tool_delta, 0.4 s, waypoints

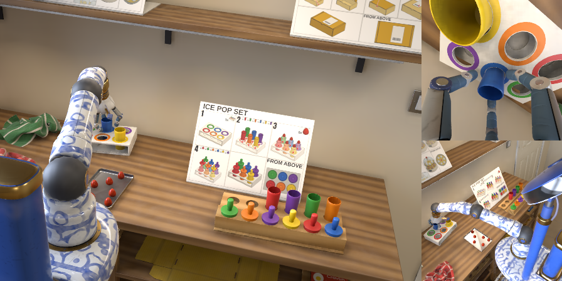R -359 875 1679, 5 95 31, -100 4 4, 58, tips 0 -37 147, 32 19 147, -32 18 146. Base. Camera 957, 4 48 88, 100 -8 0

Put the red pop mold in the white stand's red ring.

R489480433501501503511t500495500i505503500m495503500 B500500500
